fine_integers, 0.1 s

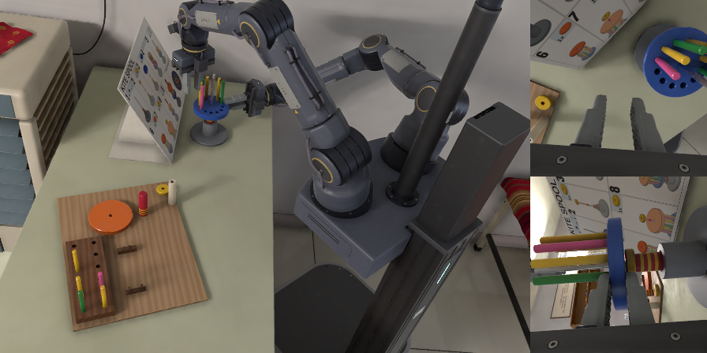R 577 110 110, 18 98 0, 0 0 -100, 14. L 565 259 233, 0 -1 -100, 0 -100 1, 24. Base. Camera -441 1001 1100, 49 -54 -69, -64 -75 14
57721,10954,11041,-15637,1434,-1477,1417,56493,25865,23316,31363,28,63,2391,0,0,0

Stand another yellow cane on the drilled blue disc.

57718,10987,11064,-15615,1432,-1482,20,53983,30745,22325,31318,1640,55,2391,0,0,-3
